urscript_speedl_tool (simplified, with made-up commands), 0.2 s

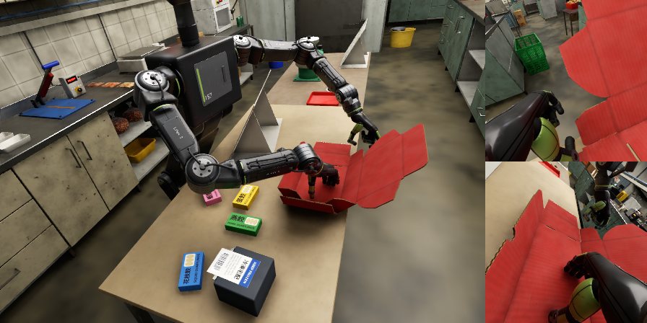R 179 659 752, 1 100 0, 69 -1 72, 73, tips 16 1 124, 21 90 125, 4 89 125, -13 92 122, -28 93 108. L 388 640 940, -26 91 -33, -91 -11 41, 27, tips 16 -17 107, 16 -76 107, 6 -43 75, -10 -40 66, -22 -39 59. Base. Camera 1455, -8 56 82, 99 14 0

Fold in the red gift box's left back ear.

right: speedl(in_tool([0.000, 0.000, 0.000, 0.00, 0.00, 0.00]), a=5)
right: rq_move(61)
right: set_thumb([-0.003, 0.006, -0.002])
right: set_index([0.000, 0.000, 0.000])
right: set_middle([0.000, 0.000, 0.000])
right: set_ring([0.000, 0.000, 0.000])
right: set_little([0.000, 0.000, 0.000])
left: speedl(in_tool([-0.001, -0.003, 0.001, 0.00, 0.00, 0.00]), a=5)
left: rq_move(182)
left: set_thumb([0.000, 0.000, 0.000])
left: set_index([0.000, 0.000, 0.000])
left: set_middle([0.000, 0.000, 0.000])
left: set_ring([0.000, 0.000, 0.000])
left: set_little([0.000, 0.000, 0.000])
set_base([0.000, 0.000, 0.00])
